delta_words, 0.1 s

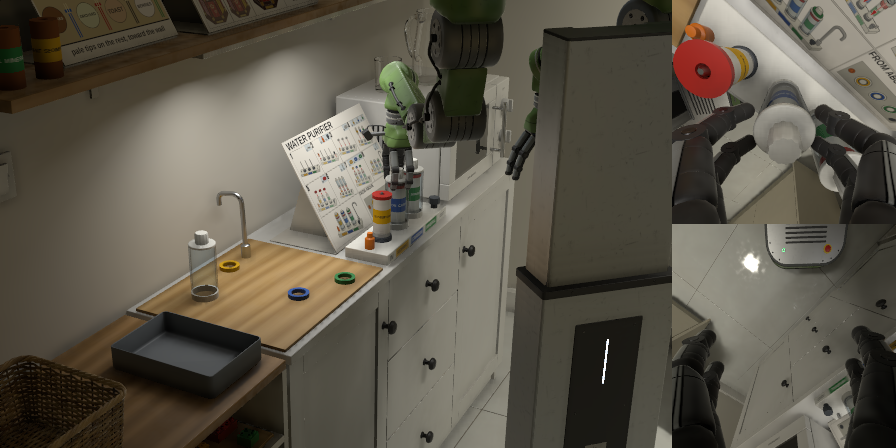R 474 717 2096, 0 100 0, -96 0 -27, 126, tips 18 -74 147, 18 74 147, -18 74 147, -18 -74 147. L 149 792 2242, 0 100 0, -16 0 99, 57, tips 18 37 146, 18 -36 147, -18 -37 146, -18 37 147. Base. Camera 1749, 0 38 93, 100 1 0

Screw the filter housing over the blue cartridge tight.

R right 0 L down 1 ccw 26 open 1t500500500i500500500m500500500r500500500 B500500500
